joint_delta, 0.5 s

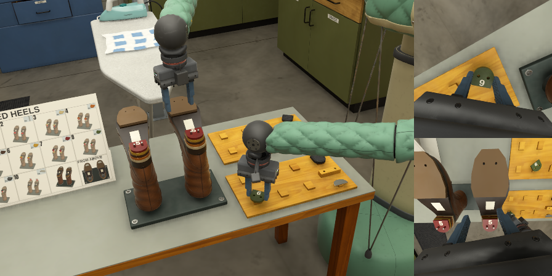R joints 74 40 -82 89 -103 87 -34, 866 -218 318, 1 -1 -100, -99 14 -1, 60. L joints 52 21 -82 82 -125 79 91, 752 -15 47, 0 0 -100, 49 -87 0, 44. Torso joints 884. Base. Camera 1377 655 886, -46 -68 -57, -80 60 -7

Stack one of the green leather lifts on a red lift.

R466588488679480490498500 L548522529583541584532490 B500500500
